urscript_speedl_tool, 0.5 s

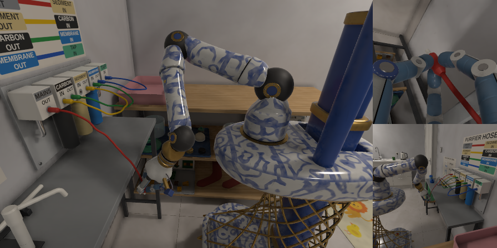R -140 507 491, -52 85 8, -85 -52 2, 9, tips 0 -10 145, 12 6 146, -12 6 146. Base. Camera 1226, 0 46 89, 100 -1 0

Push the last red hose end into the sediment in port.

speedl(in_tool([0.000, 0.001, -0.002, 0.00, 0.00, 0.00]), a=5)
rq_move(255)
set_thumb([0.000, 0.000, 0.000])
set_index([-0.003, 0.001, -0.001])
set_middle([0.003, 0.001, -0.001])
set_base([0.000, 0.000, 0.000])
